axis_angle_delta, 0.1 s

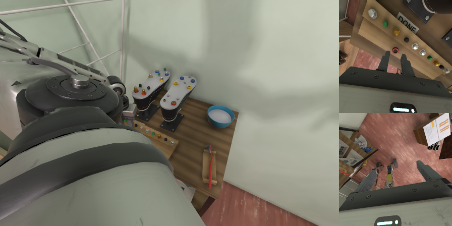R 379 -270 263, 0 0 -100, 0 -100 0, 110. L 138 506 58, 0 0 -100, 77 -63 0, 31. Base. Head 58 44. Camera 84 69 529, 38 61 -69, 85 -53 0

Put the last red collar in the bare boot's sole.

right position: 0.0 0.0 0.0
left position: 0.0 0.0 0.0
base: 0.0 0.0 0.0
